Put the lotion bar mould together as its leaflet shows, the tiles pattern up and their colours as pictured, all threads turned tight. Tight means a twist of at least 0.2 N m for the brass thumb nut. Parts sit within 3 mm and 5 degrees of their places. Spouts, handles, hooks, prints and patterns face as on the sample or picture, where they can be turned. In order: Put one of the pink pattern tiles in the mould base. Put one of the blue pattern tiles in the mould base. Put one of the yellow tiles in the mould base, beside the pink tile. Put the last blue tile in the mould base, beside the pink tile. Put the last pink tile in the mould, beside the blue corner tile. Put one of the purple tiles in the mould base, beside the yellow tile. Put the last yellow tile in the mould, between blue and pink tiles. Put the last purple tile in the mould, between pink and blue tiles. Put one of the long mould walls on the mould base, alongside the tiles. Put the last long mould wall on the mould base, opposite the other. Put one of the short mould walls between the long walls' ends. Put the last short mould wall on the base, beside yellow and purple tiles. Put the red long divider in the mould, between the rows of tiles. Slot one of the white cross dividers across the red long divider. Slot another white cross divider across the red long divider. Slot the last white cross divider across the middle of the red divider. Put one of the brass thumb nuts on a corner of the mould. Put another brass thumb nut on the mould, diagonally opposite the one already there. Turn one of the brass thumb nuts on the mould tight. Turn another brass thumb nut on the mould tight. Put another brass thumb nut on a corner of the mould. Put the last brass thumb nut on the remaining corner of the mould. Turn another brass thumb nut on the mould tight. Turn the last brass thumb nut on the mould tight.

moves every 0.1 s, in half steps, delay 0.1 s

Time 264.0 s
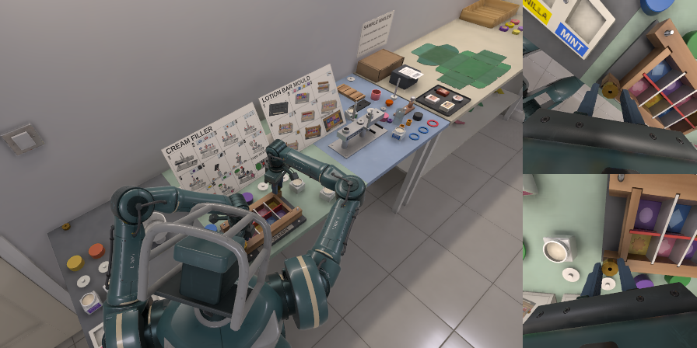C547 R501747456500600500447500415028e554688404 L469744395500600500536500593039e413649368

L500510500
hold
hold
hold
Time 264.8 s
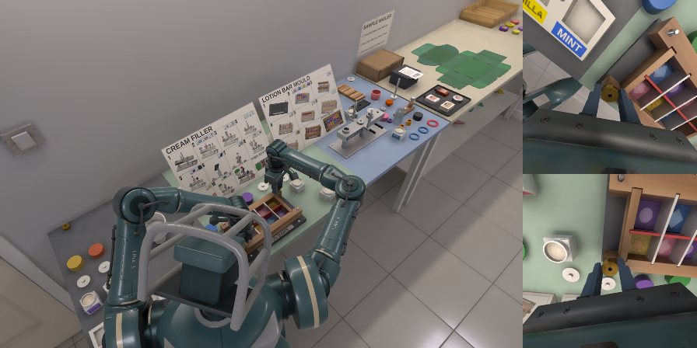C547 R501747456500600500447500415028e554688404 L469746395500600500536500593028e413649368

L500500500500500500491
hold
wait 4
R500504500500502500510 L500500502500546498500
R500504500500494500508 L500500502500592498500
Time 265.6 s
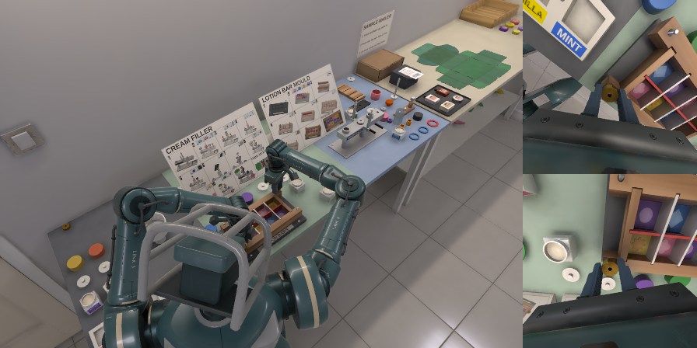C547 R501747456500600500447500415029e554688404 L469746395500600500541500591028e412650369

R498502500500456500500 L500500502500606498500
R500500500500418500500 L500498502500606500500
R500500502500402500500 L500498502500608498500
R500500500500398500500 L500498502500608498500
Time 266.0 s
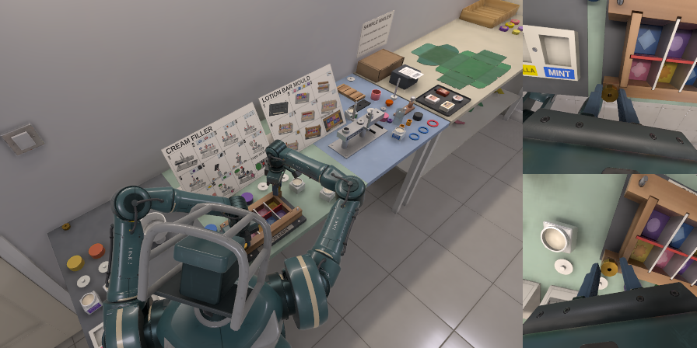C547 R500747456500600500486500401036e555689404 L469746395500600500594500533028e405658375

R500500500500398500500 L500498502500606498500
R500500500500398500500 L500498502500606498500e483526514
R500500500500396500500 L500498502502608498500
R500500500500398500500e500498500 L500498502502608498500
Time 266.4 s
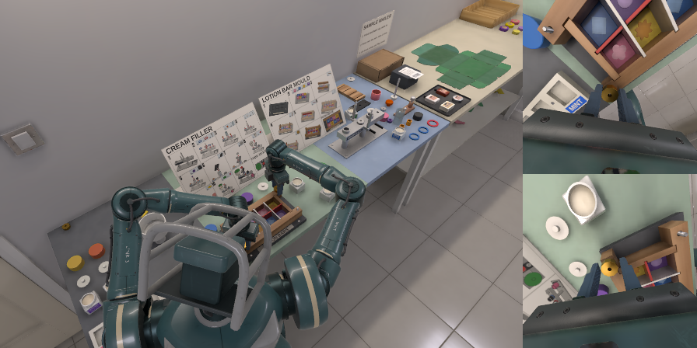C547 R500747456500600500560500420036e555691404 L469747395499600500588500453027e402664379

R500502500500398500500 L499498504500608498500
R500500500500398500500 L499498504500608498500
R500500500500398500500 L499498504500606498500
R500500500500398500500 L499496504500606498500
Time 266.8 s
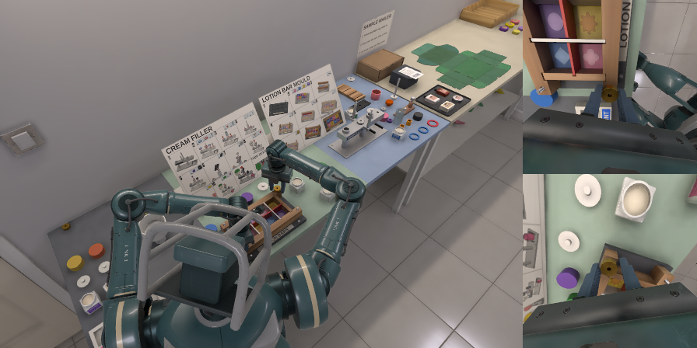C547 R501747456500600500599500486036e555691404 L469747395500600500526500403027e398671382

R500502500500398500500 L499496504500608498500
R500500500500398500500 L499496504500608498500e491520506
R500500500500398500500 L499496504502608500500
R500500500500398500500e500500500 L499496506502606500500
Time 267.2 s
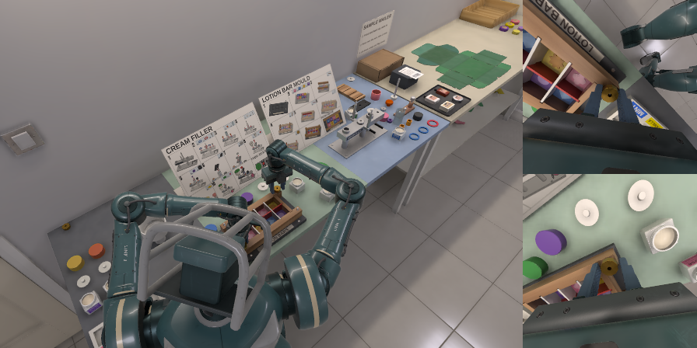C547 R501747456500600500580500560036e555693405 L469747395500600499446499416027e396676384

R500502500500396500500 L501496504500608500500
R498500500500396500500 L499496504502608500500
R500500502500398500500 L499496504502608498500
R500500500500398500500 L499496504500608498500
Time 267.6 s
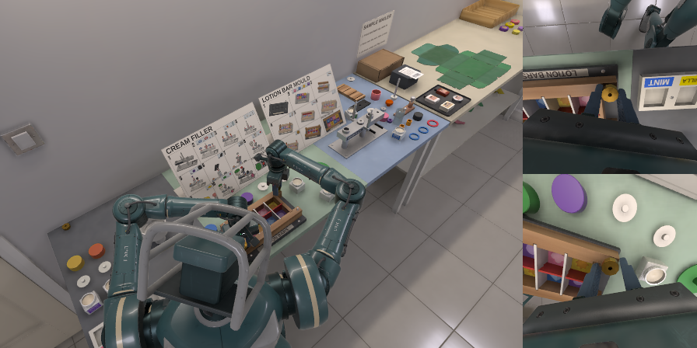C547 R500747456500600500514500599036e555693405 L469747395500600500402500482027e395682385

R500502500500398500500e500500500 L499496506502608500500
R500500500500396500500 L499496506502608498500e496510501
R500500500500396500500 L499496506502608498500
R500500500498398500500 L499496506502600498500
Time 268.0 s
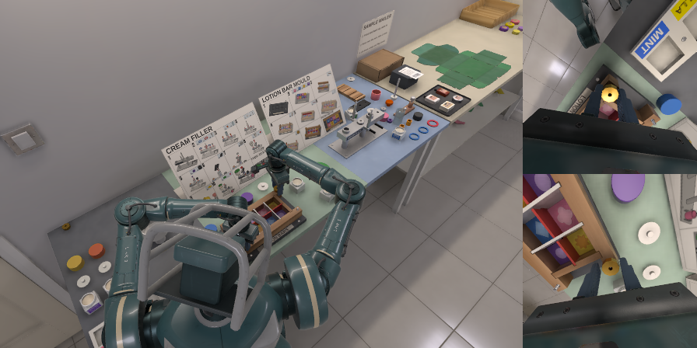C547 R501747456500600500440500580036e555694404 L469747395500600499420500560027e395685386

R498500500498398500500 L499496506502562498500
R498500500500396500500 L499496506502522498500
R500502500500396500500e500498500
R500502502500398500500
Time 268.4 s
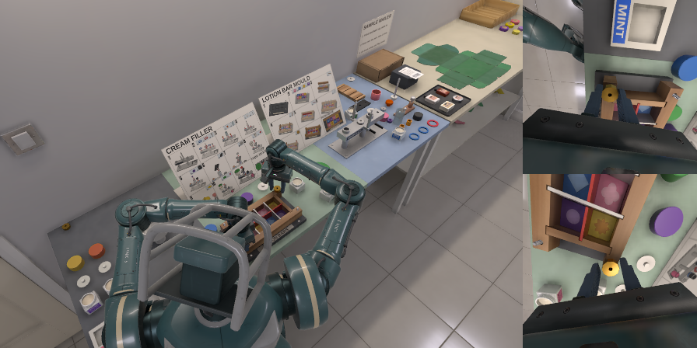C547 R500747456500600500401500513036e555694405 L469747395499600500449500586027e395686386

R500500502500398500500
R500500500500406500500
R500500500500442500500
R500502500500480500500
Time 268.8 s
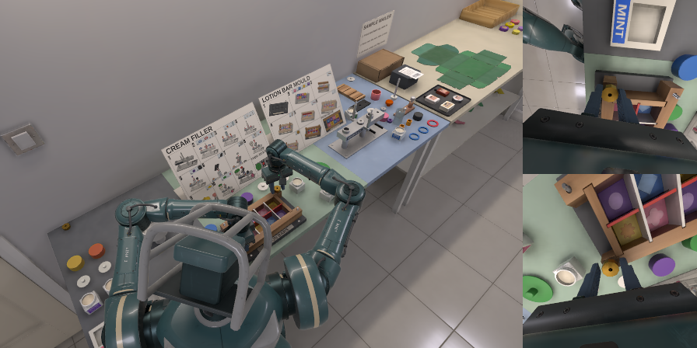C547 R501747456500600500416500446036e555695405 L469747395499600500449500586027e395686386

hold
hold
R498500502500500500487 L499496506502498500510
hold
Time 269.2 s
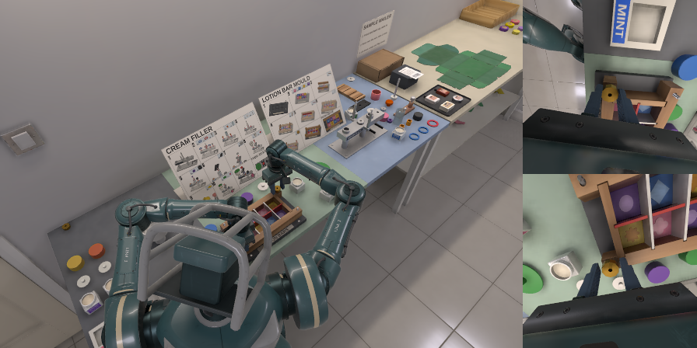C547 R501747456500600500418500442034e555695405 L469747395499600500449500586028e395686386

R500500500 L499496504500498498500
hold
L502502498500492500500
R500500500500500500492 L502502498500456500500
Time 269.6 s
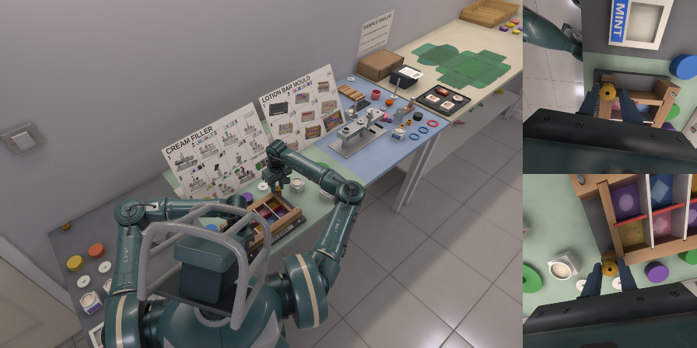C547 R500747456500600500419500442028e555695405 L469747396500600500447500585037e395686386

R500500500500508500500 L502500500500418500500
R500500500500544500500 L500500500500402500500
R502500500500582500500 L500500498500400500500e503480495
R502500500500598500500e500494500 L500500500500398500500
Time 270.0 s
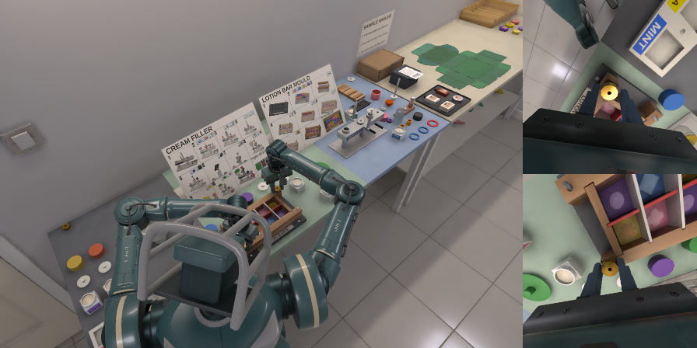C547 R500747456499600500404499471028e555695405 L469747395500600500405500531037e395683385

R502500500500602500500 L500498500500398500500
R502500500500604498500 L500500500500398500500
R502500500500604498500 L500500498500396500500
R502500500500602500500e500494500 L500500500500396500500
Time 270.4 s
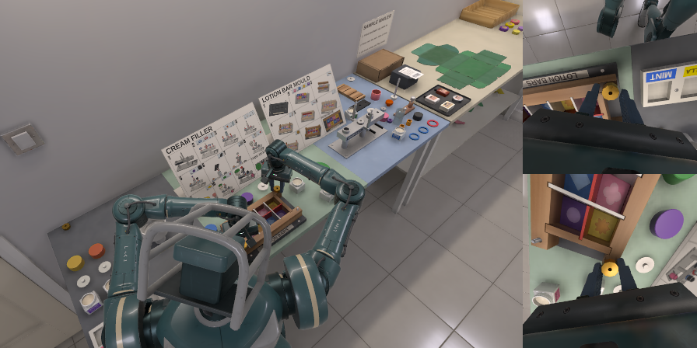C547 R500747456500600500412500547028e555694405 L469746395500600500411500454037e396679384

R502500500500602500500 L500500500500398500500
R502500500500602498500 L500500500500398500500e506474492
R504500499500602498500 L502500498500398500500
R504500499500604500500 L502500500500398500500
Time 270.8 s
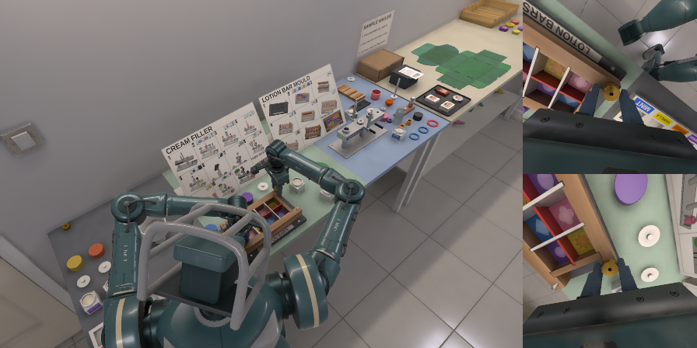C547 R500747456500600500471500596028e555693405 L469746395500600500470500405037e397674383

R504500499500604500500 L500500500500398500500
R504500499500602500500e500490498 L500498500500398500500e508474490
R504500499500602500500 L500500498500398500500
R503500497498604500500 L502500498500398500500
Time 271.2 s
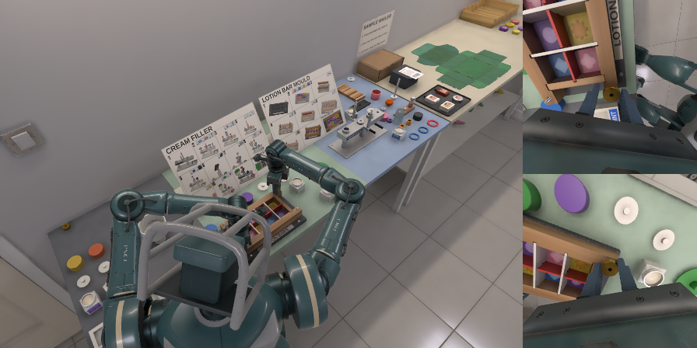C547 R500748456499600500547500588028e555692405 L469746395500600500546500411037e399669381

R503500497498604498500 L500500500500398500500
R503500497498604498500 L500500500500396500500e517468484
R503500497498602500500 L500500498498398500500
R503500497500604500500 L502500498498398502500
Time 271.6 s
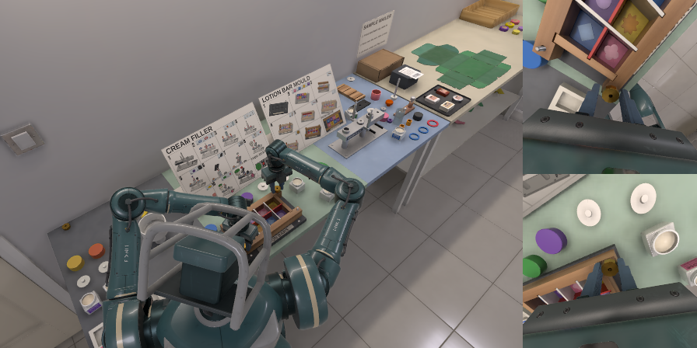C547 R500748457500600500596500529028e555692405 L469746395500600500595500469037e402662378

R502500498500604500500e502488498 L502500500500398502500
R502500498498602500500 L500500500500398502500
R502500498498604500500 L500500500500396502500
R502500498498602500500 L500500500500398500500
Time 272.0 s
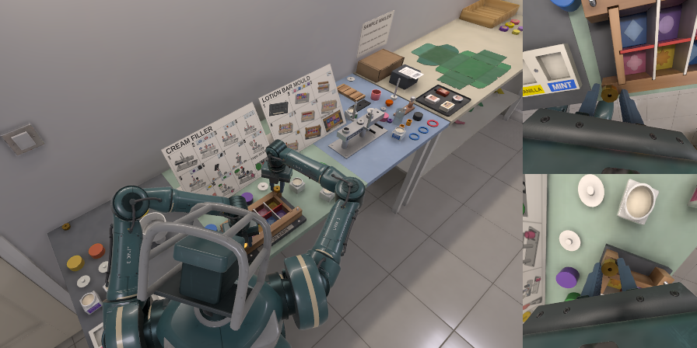C547 R500748456500600500588500452028e555690404 L469746395500600500589500546037e407656374

R502500498500602500500 L500500498500398500500
R502500498500602500500 L500500498500398502500
R502500498500602500500 L500500500500406502500
R502500498500604500500 L500500500500442500500
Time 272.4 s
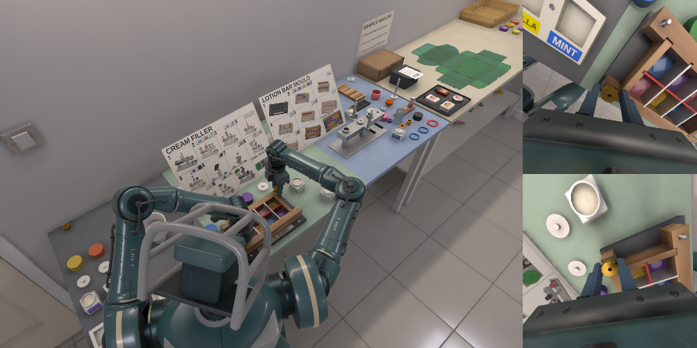C547 R500748456500600500529500404028e555690404 L469746395500600500532500595037e413650369

R500500498500602500500e500488498 L500500500500480500500
R500500498500604500500
R500500500500596500500
R500500500500558500500
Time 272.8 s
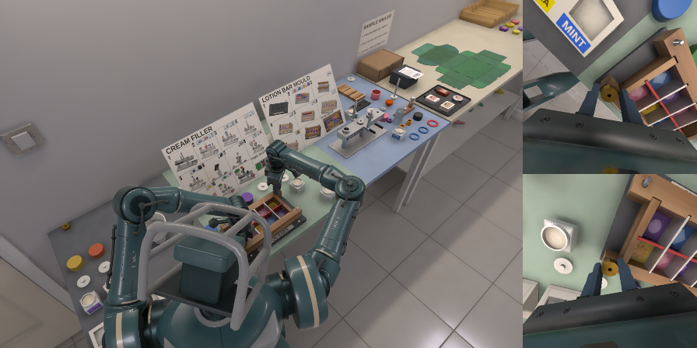C547 R500748456500600500454500411028e554688404 L469746395500600500524500597037e413649368

R500500500500520500500
hold
hold
R500500500500500500510 L500500500500500500486
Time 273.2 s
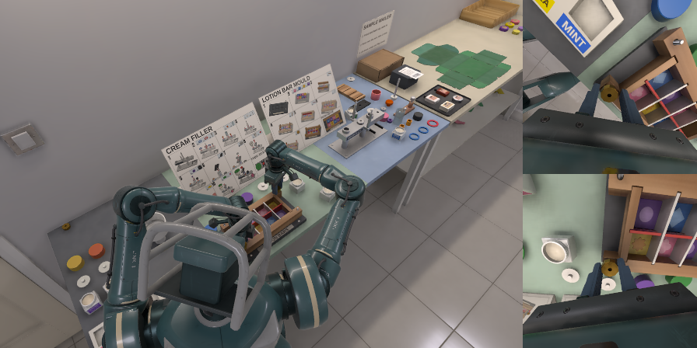C547 R500748456500600500447500416028e554688404 L469746395500600500524500597037e413649368

R500500500500500500508
hold
hold
R500500500500492500500
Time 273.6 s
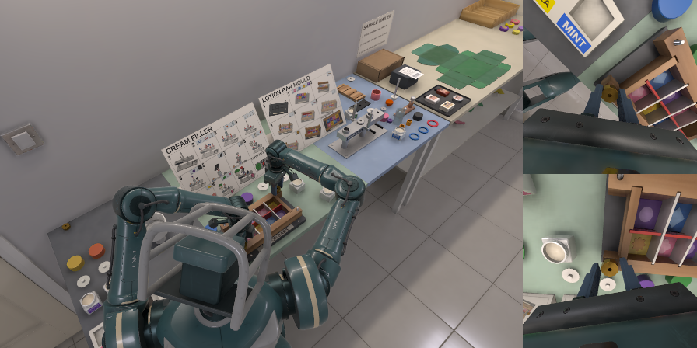C547 R500748456500600500446500416036e554688404 L469746395500600500524500597027e413649368

R500500500500456500500 L500500500500500500494
R500500500500418500500 L500500500500508500500
R500500500500402500500 L500500500500544500500
R500500500500398500500 L500498502500582500500
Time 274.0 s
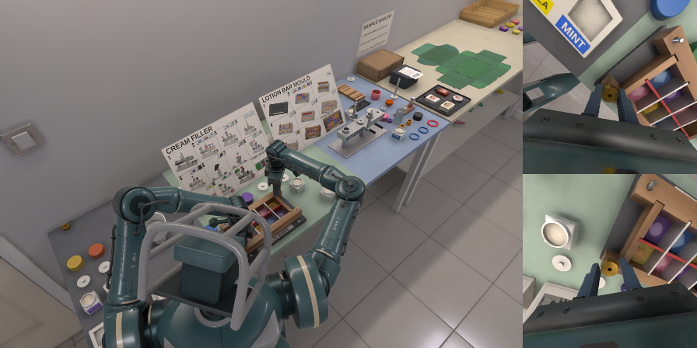C547 R500748456500600500496500400036e555690404 L469746395500600500538500593027e412650369

R500500500500398500500 L500498502500600498500
R502500500500398500500 L500498502500602498500
R500500500500398500500e500500500 L500498502500602498500
R500500500500398500500 L500498502500602498500
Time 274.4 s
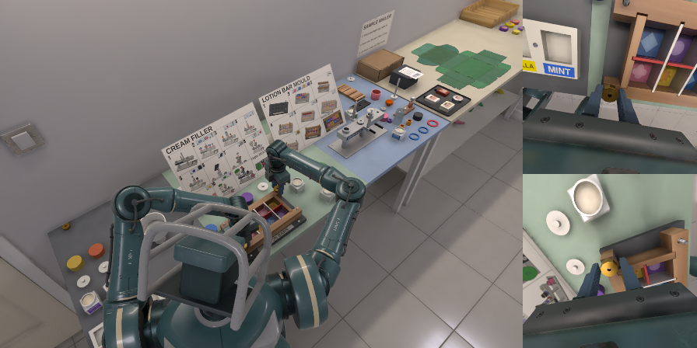C547 R501748456499600500568500426036e555691404 L469747395499600500592501540027e406657375

R500500500500398500500 L500498502500602498500
R500500500500396500500 L500498502500602498500
R500500500500398500500 L500498502500600498500e482524512
R500500500500398500500 L500496502500602498500
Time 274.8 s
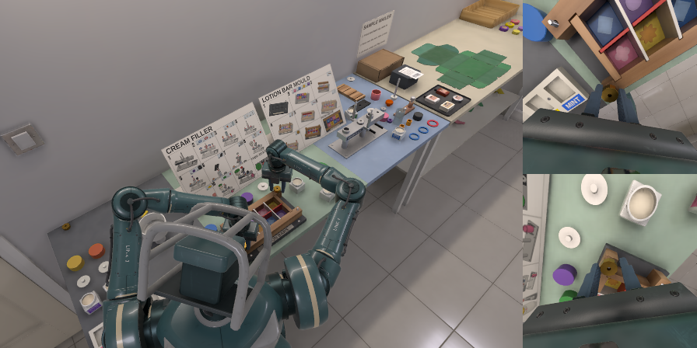C547 R501748456500600500600500495036e555692404 L469747395499600500593501464027e402663379

R500500500500398500500e500500500 L500496502500604498500
R500500500500398500500 L498496502500602498500
R498500500500398500500 L499496504500600498500
R500502500500396500500 L499496504500602498500
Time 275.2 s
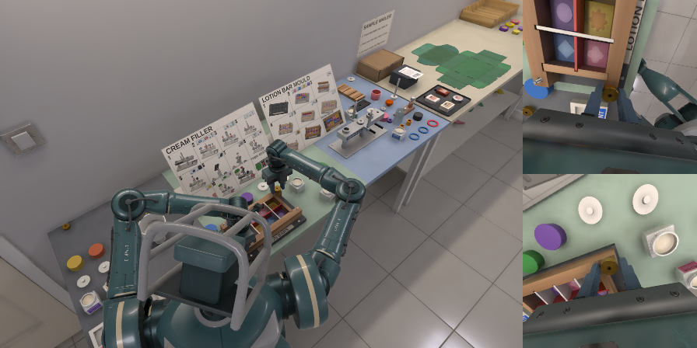C547 R501747456500600500574500567036e555692405 L469747395499600500540501408027e399670381

R500500500500396500500 L499496504500604498500
R500500500500398500500e500500500 L499496504500602498500
R498500500500398500500 L499496504500602498500
R498500500500398500500 L499496504500602498500e493518506
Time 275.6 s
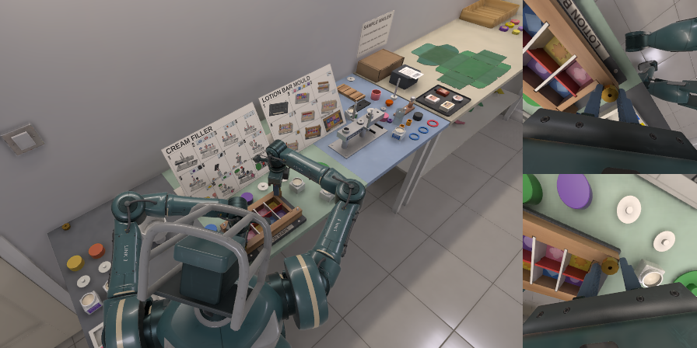C547 R501747456500600500504500600036e555693405 L469747395500600500463500407027e397676383

R500500500500398500500 L499496504500602500500
R500502500500396500500 L499496506500604500500
R500502500498396500500 L499496506500602500500
R500500502498398500500 L499496506500602500500
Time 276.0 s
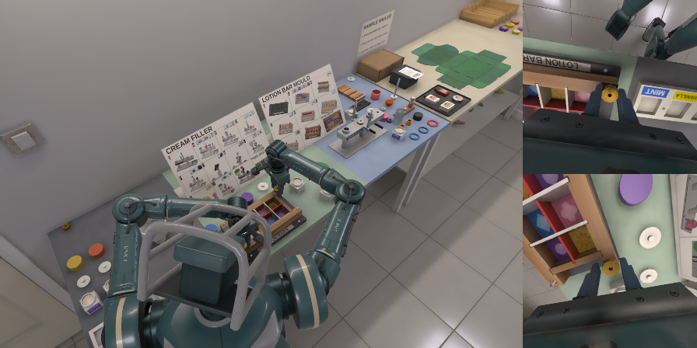C547 R500747456500600500432500574036e555694405 L469747395500600500408500460027e396680385

R500500502500398500500e498494500 L499496506500602500500
R500500500500396500500 L499496506500602500500e500510502
R500500500500398500500 L499496506502602500500
R500502500500398500500 L499496506502604500500
